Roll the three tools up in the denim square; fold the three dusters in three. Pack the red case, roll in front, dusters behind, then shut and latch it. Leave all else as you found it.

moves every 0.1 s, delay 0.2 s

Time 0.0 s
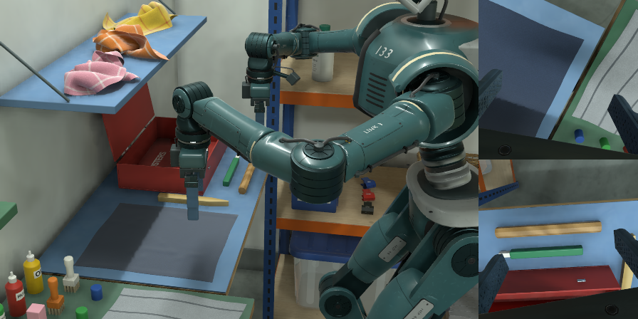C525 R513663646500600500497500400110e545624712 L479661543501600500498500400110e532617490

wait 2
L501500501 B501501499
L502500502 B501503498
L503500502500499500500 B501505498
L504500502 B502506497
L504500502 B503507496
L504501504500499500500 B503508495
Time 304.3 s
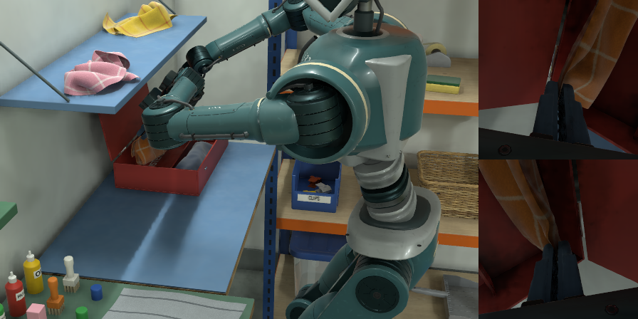C525 R447674700451583526417446515003e542598695 L437669646440575529575565486004e465623556

R493503502500500502500 L490512502501500501500
R493504502 L490513502
R492504503501500501500 L490513502
R491506503501500502500 L490512502
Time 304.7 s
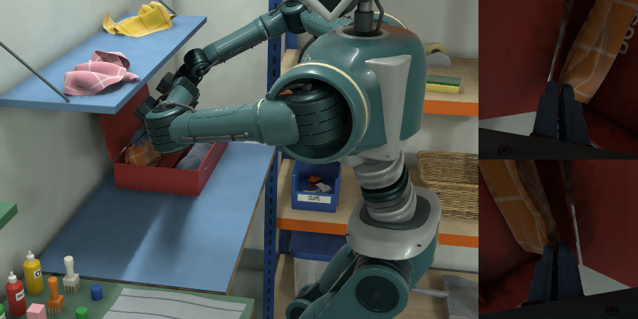C525 R444676701449582527419444515003e540600694 L433674647438573529573567487004e466625557

R491507502500500502500 L491512501
R493507502500500502500 L493512501
R496507501 L496510501
R499508500500500500500 L501509500499500498500
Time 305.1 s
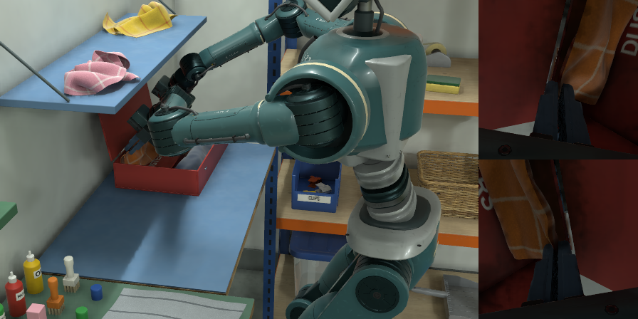C525 R440679702447580527420442515003e536603692 L428681648438573529573567487004e468628558

R503508499500500498500 L505509499499500496500
R508509499500500497500 L509508498499500495500
R511509498499500497500 L513507497499500495500
R514509497499500497500 L516506497499500495500
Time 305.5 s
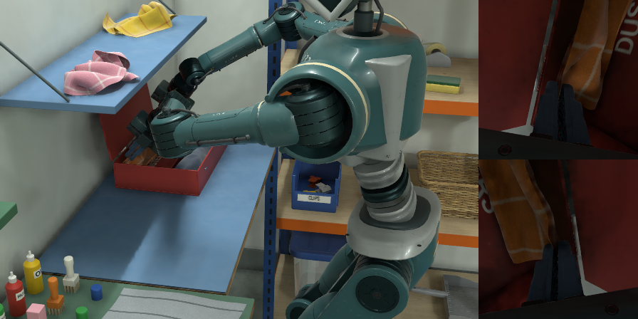C525 R440682702448581527419443515003e536604692 L429684648441576528576564486004e468629559

R515509497499500497500 L517506496499500495500
R510506498 L512503498
R504502500 L504501499500500499500
hold
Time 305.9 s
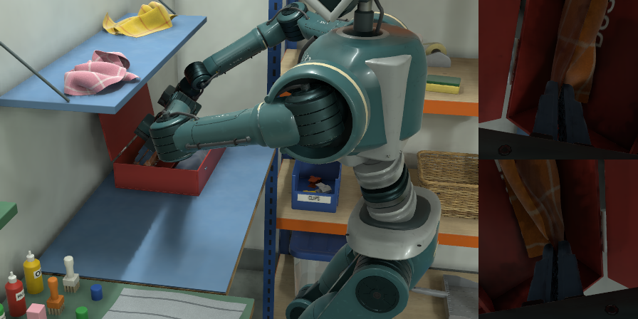C525 R446686701451583526417447516003e538605693 L436687646447580527580558485004e468631557

hold
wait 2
R500493500501500503500 L500493500501500505500
R500486500502500507500e510491505 L501486500502500510500
R500485500502500509500 L501484500503500512500e496491499
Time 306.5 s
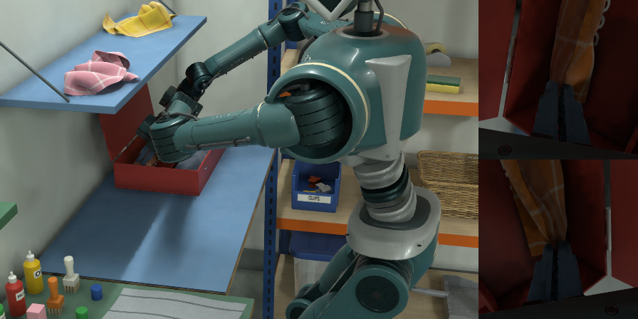C525 R446686701452583526417447516003e539605694 L436687646447580527580558485004e468631557

R499487500501500509500 L499486501502500512500e496485502
R498488501501500510500 L497488501502500512500e497484504
R496488501502500511500 L496489501502500512500e498484504
R495489502503500511500 L494489501503500512500e499485506
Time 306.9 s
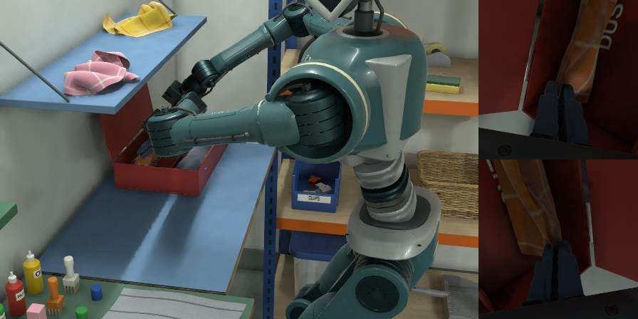C525 R446680701442576528424437514003e543602696 L436681646435570530570571487004e467627557

R494490502502500511500 L493491502502500511500e501488508
R496495501501500507500 L496495501501500507500e501493505
R499498501
L500500500
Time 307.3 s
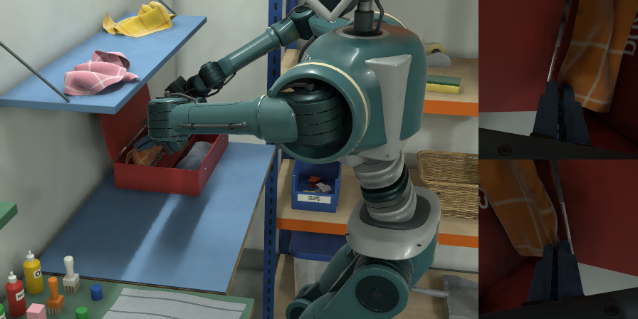C525 R444675702430565531435425512003e548605698 L434676647423556532556583490004e466621559

hold
hold
hold
hold
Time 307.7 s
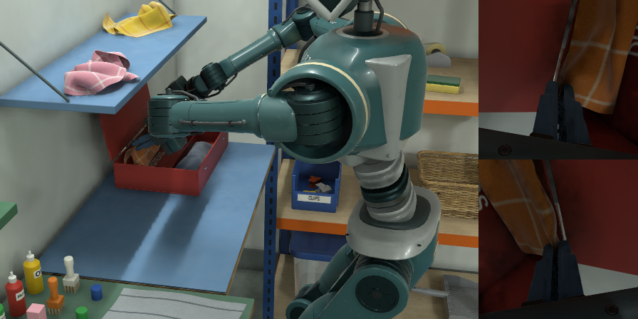C525 R444675702429563531437423512003e549606699 L433676647422554532554584490004e466620559

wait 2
R499500500 L499501500
R496502500 L493502501e501495504
R494504501 L487504502e501491504
R495505501 L486505502500500499500e501495504
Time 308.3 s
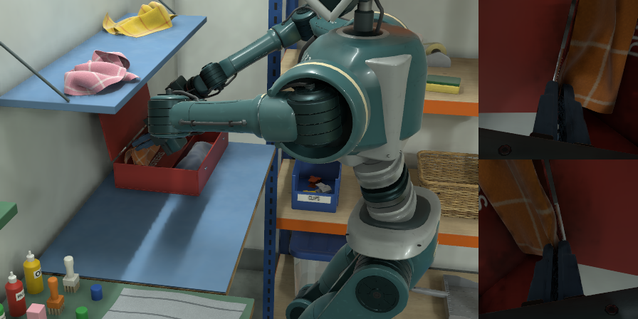C525 R444675702429563531437423512003e548606699 L433676647422554532554584490004e466620560

R496506501 L490507502500500498500
R498508500 L494508501500500498500
R499510500500500499500 L498511500499500497500
R500510500 L499512500499500497500
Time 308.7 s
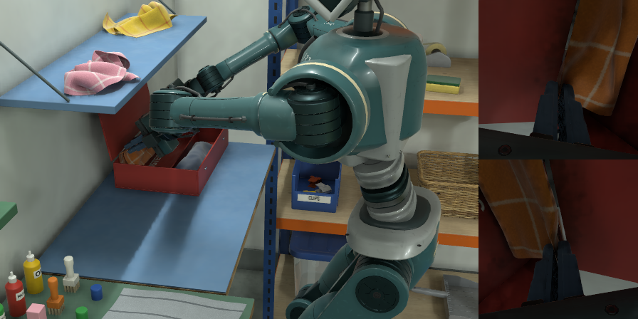C525 R442678702429563531437423512003e546608697 L428679648423555532556583490004e467619561

R501509500500500499500 L502510500499500497500
R506507499499500498500 L508506498499500496495
R512505497499500497500 L516503497500500496500
R518503497500500497500 L523502495500500497500
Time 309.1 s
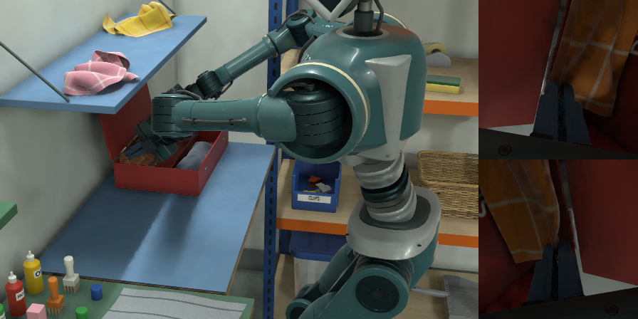C525 R443682702430565530435425512003e545610697 L429683648426560531560579489003e467621561

R520503497500500496500 L527502495499500497500
R518505497499500494500 L525503495498500494500
R516507497498500492500 L521505496498500492500
R513508497498500491500 L517507496498500491500
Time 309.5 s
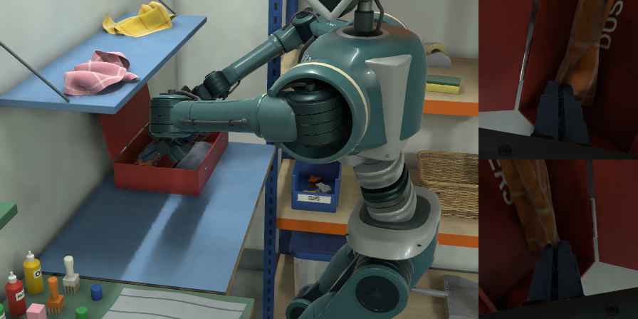C525 R450683701434569530431428512003e549609699 L439684646429564531564576488003e467620560

R511508498498500491500 L515508497499500491500
R507506499 L509506499
R503503500500500498500 L503503500499500498500
hold
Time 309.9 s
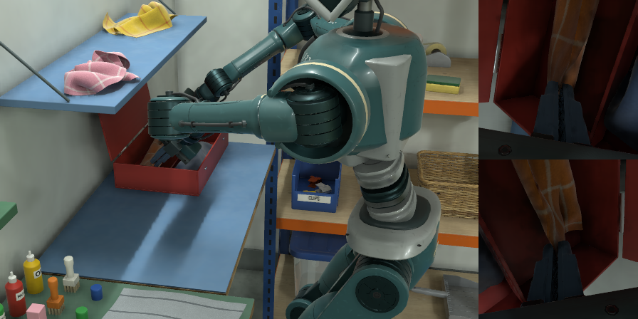C525 R455686700443577528423438514003e549606699 L446687645438573530573568487003e466621559

L500499500
hold
hold
hold
R501504500499500494500 L500505500499500493500
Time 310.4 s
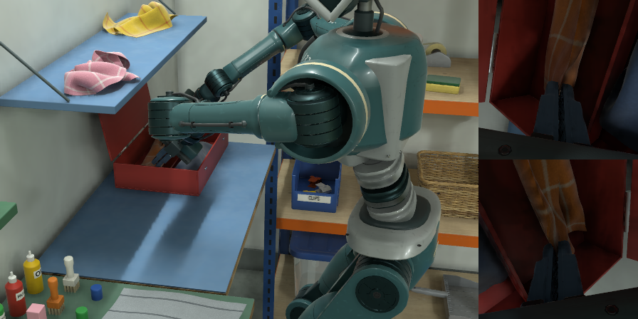C525 R455687700443578528423438514003e549606699 L446687645439573529573567486003e466621559

R501508500498500488500e486497493 L500509500497500486500
R501509500497500485500e485502494 L499510499497500483500
R502511499497500485500e483505492 L499509500497500483500
R501510499497500486500 L499509500497500484500
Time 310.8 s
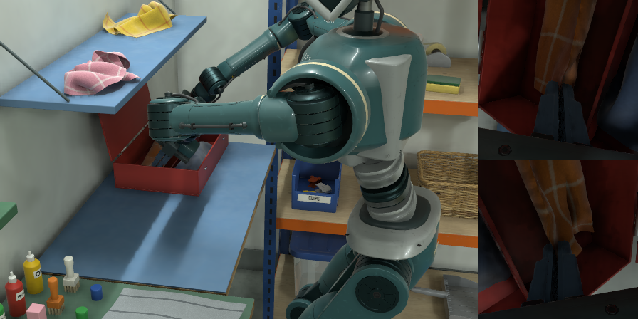C525 R456690700456586526414451516003e544605697 L446690645452584526583553484003e466622558

R499510500498500486500 L499509500497500484500
R498510501498500487500 L498510500497500484500
R498509500498500488500 L497509501497500486500
R499505500498500492500 L499505501499500492500
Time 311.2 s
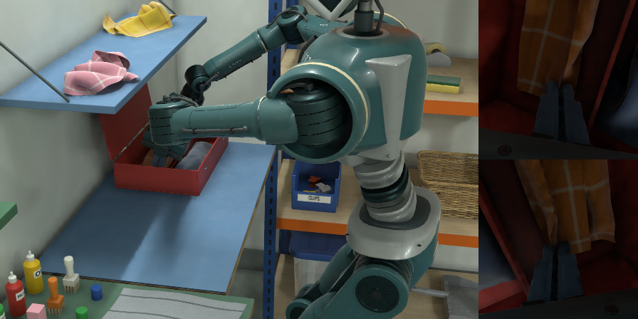C525 R456694700475594522406471517003e536608692 L446694645474594522594530482003e467624560

hold
hold
hold
hold
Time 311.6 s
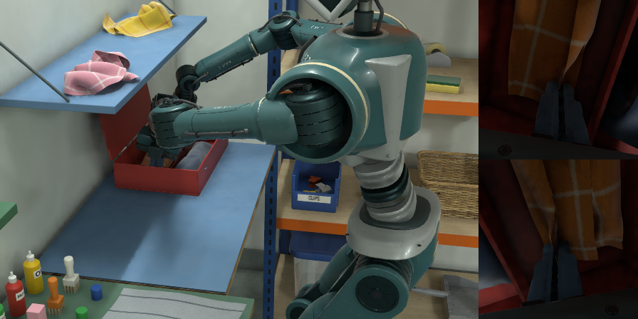C525 R455695700482596521404478518003e533609689 L445696645481596522596523482003e468625561

R497493501501500504500
R494486501502500507500
R493485502502500508500
R491489502501500507500 L500500500499500499500
R488493502501500505500
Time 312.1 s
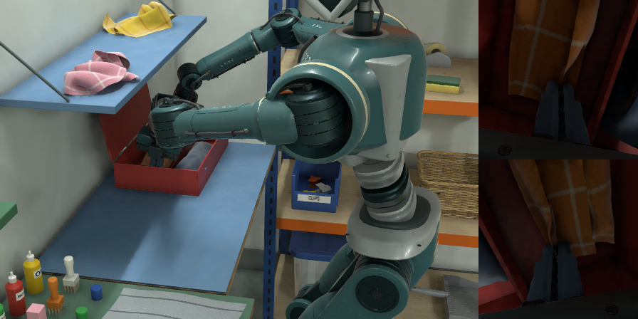C525 R454692700476595522405472517003e534607691 L445696645481596522596523482003e468625561

R486496503501500503500 L500500500500500500500
R487498502500500503500
R490499502
R495502501500500499500
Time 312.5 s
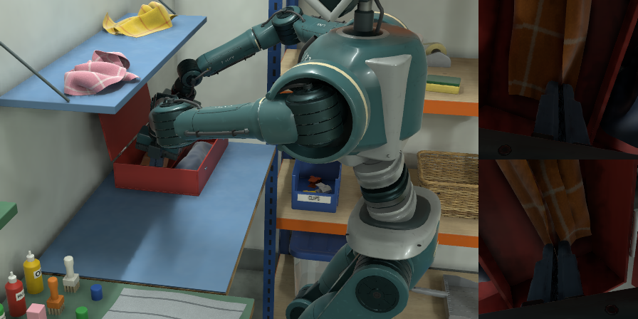C525 R449689701469592524408465517003e534607691 L445696645481596521596522482003e469625561

R500507500500500495500
R505512499499500493500
R507515499499500494500
R505510499499500496500
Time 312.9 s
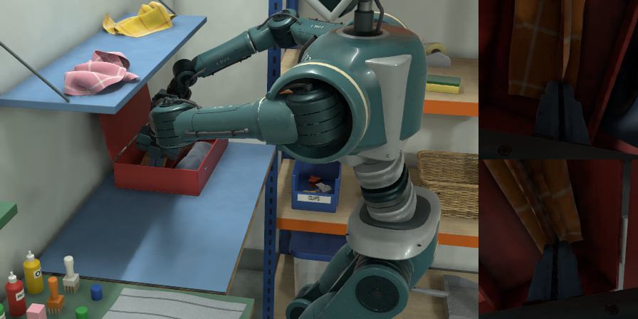C525 R447690702470593523407466517003e531609688 L445696645481596521596523482003e469625561

hold
R500500500
hold
hold
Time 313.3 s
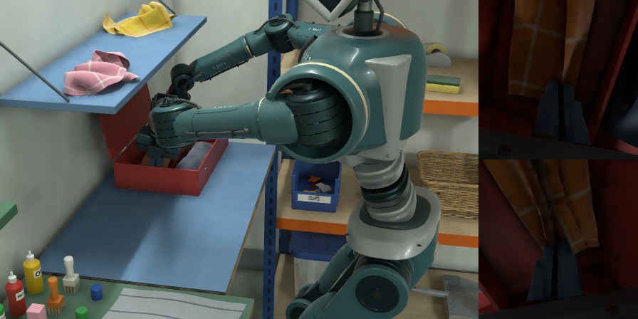C525 R449694701477595522405473517003e530611687 L445696645481596521596523482003e469625561

hold
R502499500500500500523 L500499500500500500519
R503498499 L500498500
R503497499 L500497500
R503496499 L501496500
R506492499 L502491499
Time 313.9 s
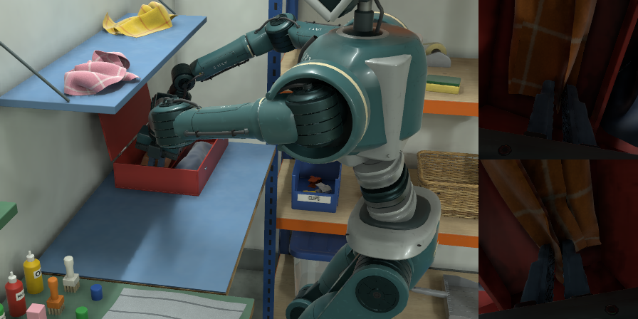C525 R450694701477595522405473517020e531610688 L445695645481596521596523482019e468625561

R508488498 L503486499500500501500
R509483497 L504481498
R510481496 L503478498500500501500
R508481496500500502500 L501479499501500503500
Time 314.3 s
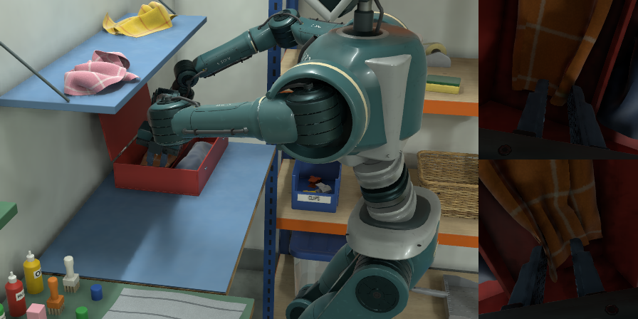C525 R452690701476595522405472517026e533608690 L446691645481596521596523482022e467623560

R506482497501500504500 L499480499501500506500
R504481498501500504500e511487506 L498481498501500507500
R503482498501500504500e511487505 L498483498501500506500
R502489499e507492503 L498490498
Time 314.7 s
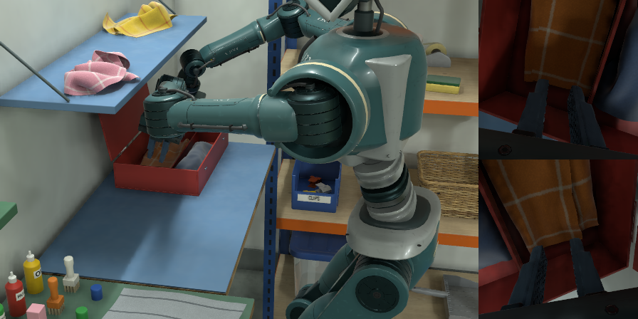C525 R455682699473594523406469517026e539602694 L447682644476594522594529482022e465618558

L500496500500500501500
L500500501
hold
R499502500500500500474 L500502500500500500478
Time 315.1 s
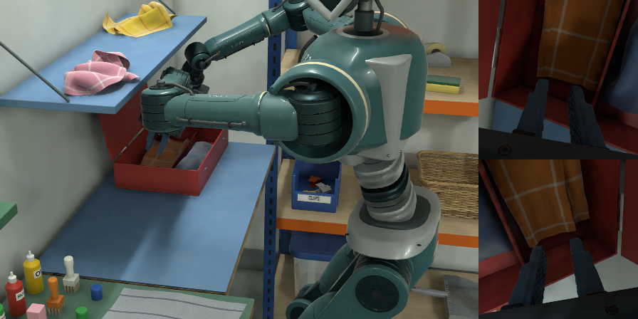C525 R456677698470592523408466517026e542598695 L446677643470593523592534483022e464615556

R496510501499500499500 L498510502500500498500
R494519502499500497500 L495520503500500497500
R493523503499500496500 L495523504499500496500
R494522503500500496500 L496522503499500496500
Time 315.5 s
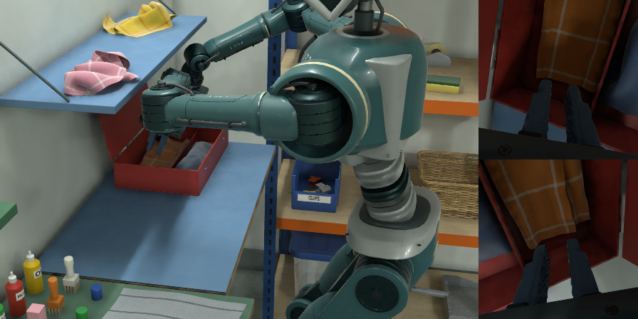C525 R455679699471593523407466517015e540600694 L446679644471593523593533483011e464616557

R497520502500500497500 L498520503500500497500
R498519501499500497500 L499519501500500497500
R499519500 L500518501
R500519500 L500518500
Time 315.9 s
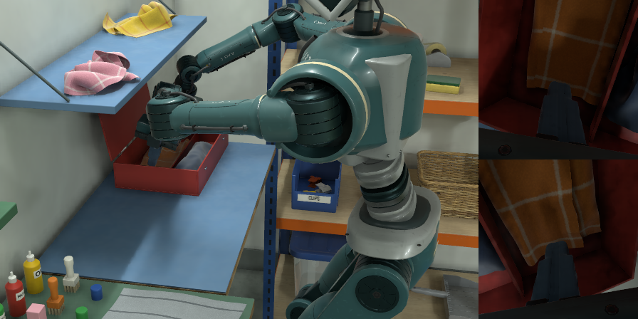C525 R453688700476595522406472517000e534606691 L444689645476595522594528482000e467621560

R500515500 L500514500
R499511500 L500510500
L499506500
R499502500 L497502500
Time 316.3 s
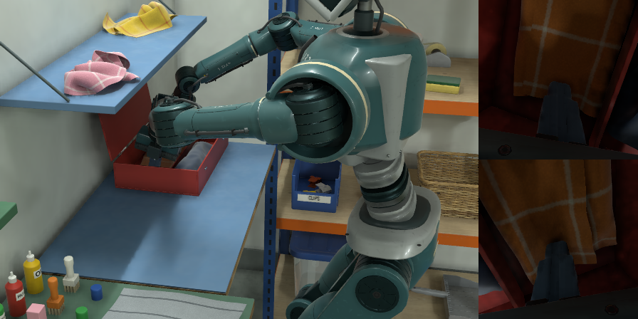C525 R453696700478595521405474517000e532610689 L444696645478595522595526483000e469625561

R498501501 L495500501
R497501501 L494500502
R496501501 L492500502
R495501501 L490500501
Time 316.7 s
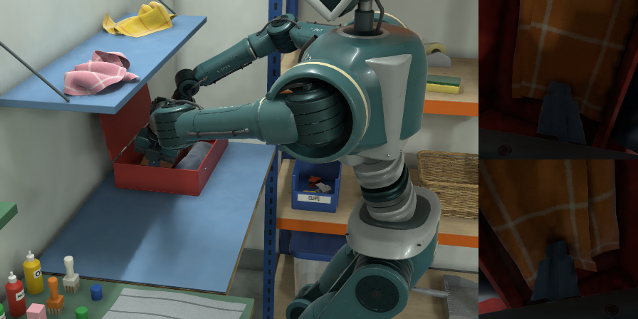C525 R452698700478595521405474517000e531611688 L443698645478595522595526482000e469626562

R495501501 L491500501
R496501501 L494500502
R497501500 L496500502
R498500500
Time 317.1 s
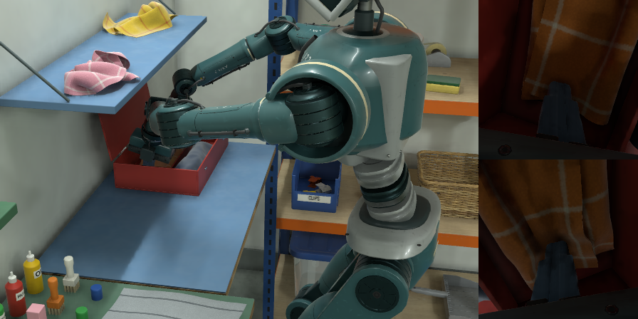C525 R450698700478595521405474517000e530612687 L439698646478595522595526483000e471626564

R500494500500500498500 L500494500499500498500
R501488500500500497528 L502488499499500497528
R501484500500500497500 L503485499499500497500
R503485500499500496500 L504486499499500496500
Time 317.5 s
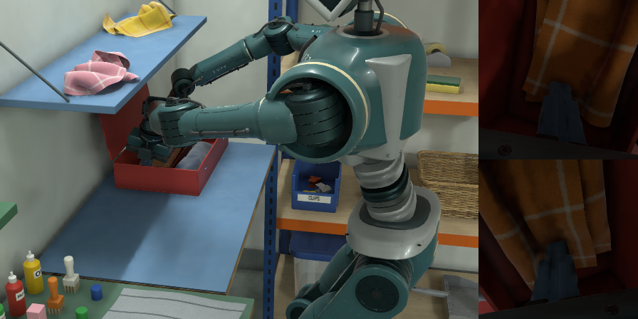C525 R450697700479595521405475517000e529612686 L438697646479595522595525482000e471626565

R507490499498500494500 L508491499499500494500
R511496498498500491500 L512496498498500492500
R514499497499500490500 L516499497498500490500
R516499497499500491500 L517500496498500490500
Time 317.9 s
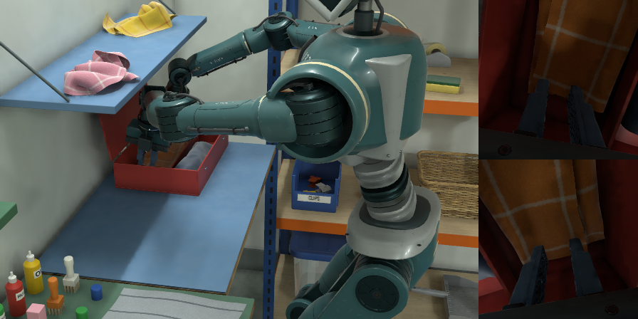C525 R452691700485597520403482518028e529609687 L441691646486597520597518482025e470623564

R511499498499500494500 L511500497499500494500
R504500500
hold
R500500500
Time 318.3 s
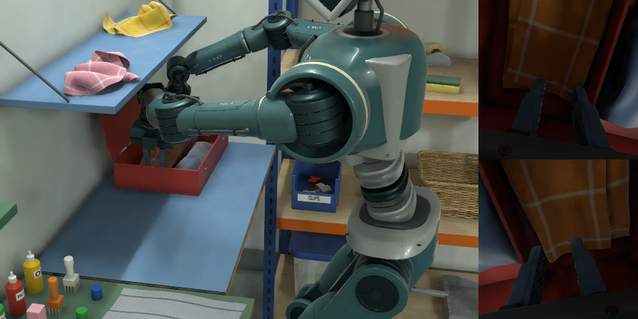C525 R457690699497598518402494518028e528609686 L447691645498598518598506482028e470624564

R500500500 L500501500500500501486
R500502500499500499500 L497503501501500505500
R501504500499500497500 L494505501502500509472
R501506499500500496500 L494506501502500510500
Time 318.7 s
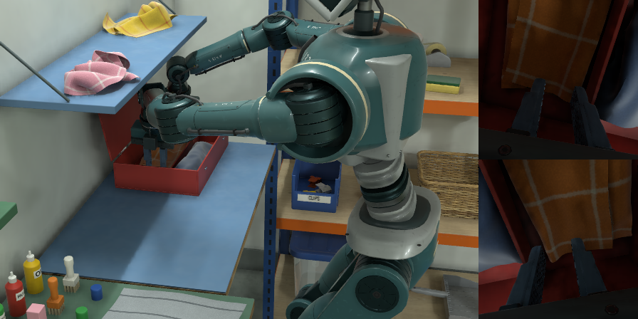C525 R458690699498598518402495518028e528609686 L447691645496598518598507482028e470624564

R501507500500500497500 L494507501502500510500
R501507500 L496509501501500508500
R500507500 L499510500501500504500
R500509500 L500511500501500502500
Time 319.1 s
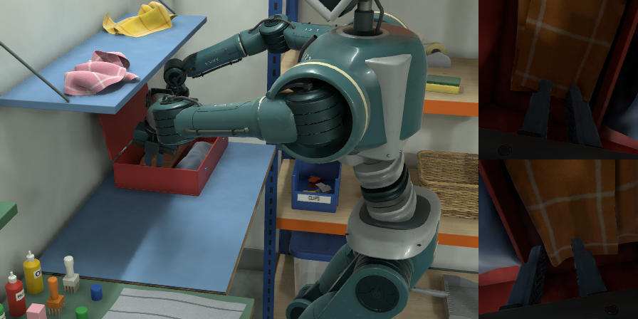C525 R458693699503598517402500518028e526611683 L444694645482596521596522482008e469625562

R501509500 L499511500500500502500
R500506500 L500508501500500502500
hold
hold
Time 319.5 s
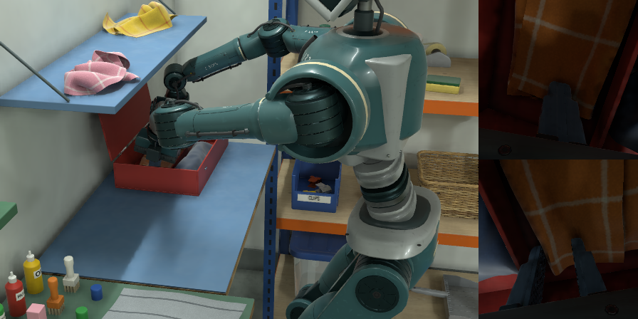C525 R458696699503598517402499518028e525613683 L444698645479595521595525482000e470626562

hold
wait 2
L496503501
L491503502
L490504502
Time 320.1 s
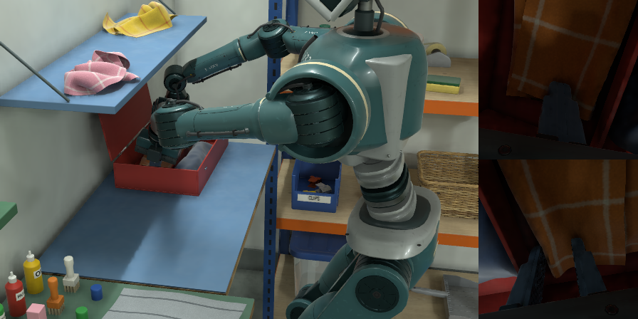C525 R458697699502598517402499518028e525613683 L444698645477595522595526482000e470626562

L491503501
L492503500
L494504500
L496503500
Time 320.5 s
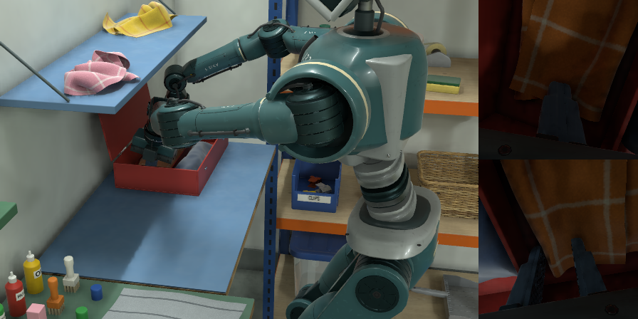C525 R458697699502598517402499518028e525613683 L441698646478595522595526482000e471626564

L497502499
R500501500 L498496499500500498500
L500489499499500497500
L502483499499500497500
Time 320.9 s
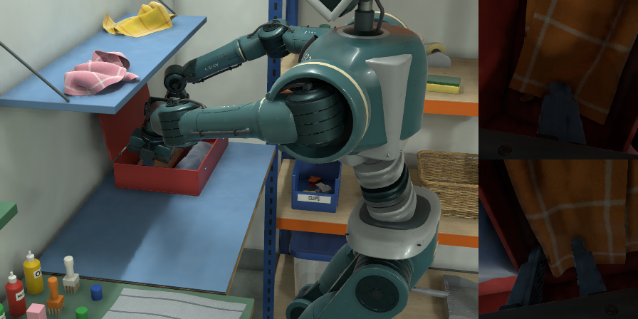C525 R458697699502598517402499518028e525613683 L439698646478595522595526482000e471626565

L504483500499500496514
L507489499499499493500
L512495498498500489524
L516499496498500488500
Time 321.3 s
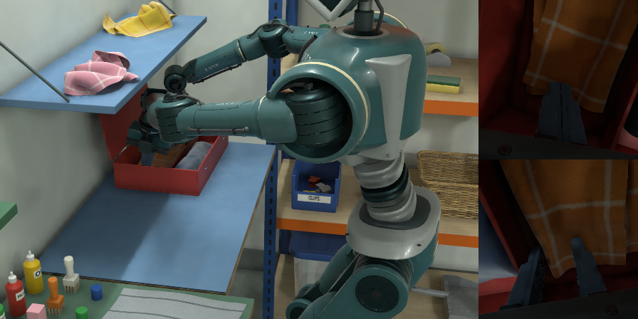C525 R458697699502598517402499518028e525613683 L440692646483596521596521482004e470623564

L518500497498500489500
L511500498498500493500
L504500499
hold
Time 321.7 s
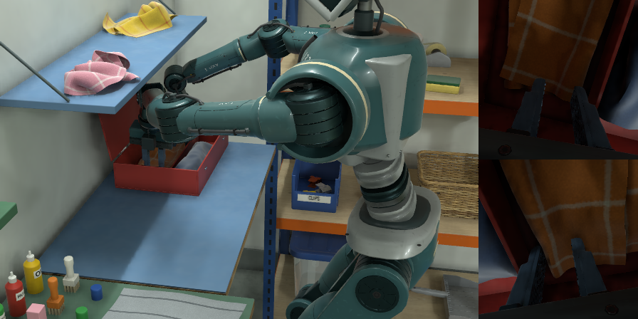C525 R458697699502598517402499518028e525613683 L446691645499598518598504482028e470624565

hold
R499491500500500502500
R498483500501500505500
R498483501501500507500
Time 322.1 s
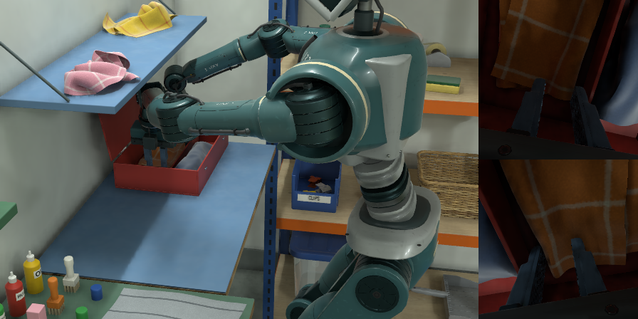C525 R458697699502598517402499518028e525613683 L447691645501598517598502482028e471624565

R497488500501500507472
R493493501501500510500e509490508 Le500501500
R489497501501500512500
R484499501501500513500
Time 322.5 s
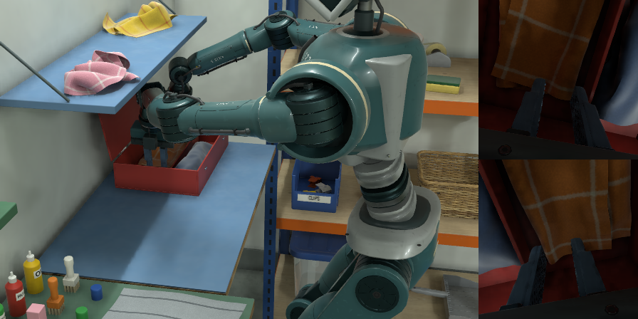C525 R457690699493598519402490518023e530608687 L447691645501599517598502482028e471624565

R480498501501500514500
R479498501501499514500
R480499501501499513500
R481503502500500511500
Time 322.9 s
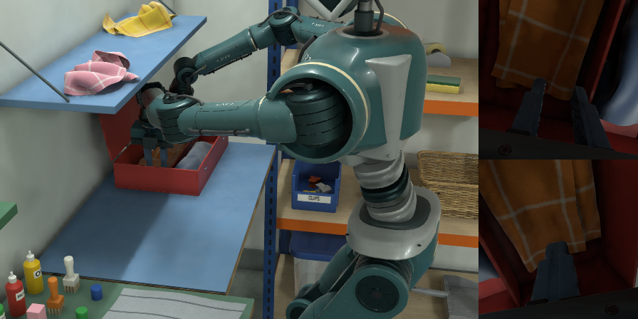C525 R450689700474595520406471517000e533607690 L447691645501599517598502482028e471624565

R481506502500499509500
R483508501500499507500
R487510501499499507500
R493511501
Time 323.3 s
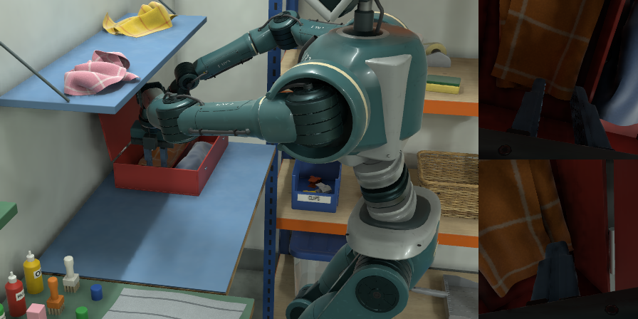C525 R442690700459589520412455516000e532610689 L447691645501599517598502482028e471624565

R497512501
R498511500
R500511499
R500506500
